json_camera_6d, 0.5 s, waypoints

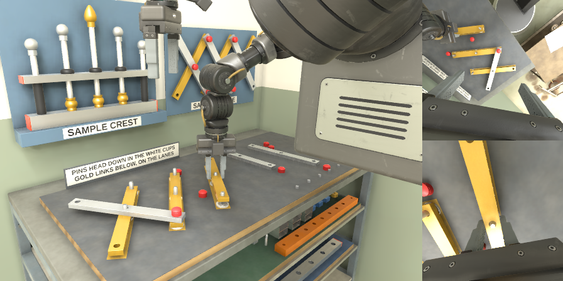R 13 102 943, -1 95 31, 99 -3 13, 30. L -99 -149 659, -1 95 30, -20 29 -94, 110. Camera 433, 1 -95 -30
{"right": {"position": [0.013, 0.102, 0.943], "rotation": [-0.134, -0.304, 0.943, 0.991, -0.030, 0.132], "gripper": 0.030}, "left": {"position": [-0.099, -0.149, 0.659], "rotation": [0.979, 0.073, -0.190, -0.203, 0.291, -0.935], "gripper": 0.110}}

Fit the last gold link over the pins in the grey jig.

{"right": {"position": [0.013, 0.113, 0.946], "rotation": [-0.134, -0.305, 0.943, 0.991, -0.030, 0.131], "gripper": 0.001}, "left": {"position": [-0.099, -0.149, 0.658], "rotation": [0.979, 0.073, -0.191, -0.204, 0.291, -0.935], "gripper": 0.110}}
